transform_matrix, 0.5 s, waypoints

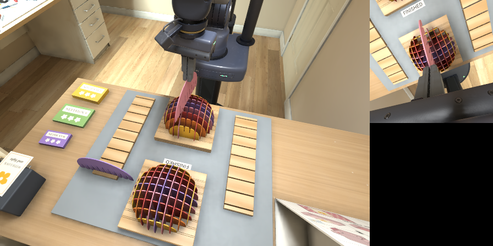R 472 -5 1099, 1 0 -100, -13 -99 0, 1. Base. Camera 879 85 1441, -59 -14 -80, -25 97 2
matrix: 0.992 -0.127 0.008 0.472 -0.127 -0.992 -0.003 -0.005 0.008 0.002 -1.000 1.099; gripper: 0.001
base: 0.000 0.000 0.000

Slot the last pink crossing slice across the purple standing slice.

matrix: 1.000 0.008 0.003 0.450 0.008 -1.000 0.003 0.018 0.003 -0.003 -1.000 1.083; gripper: 0.000
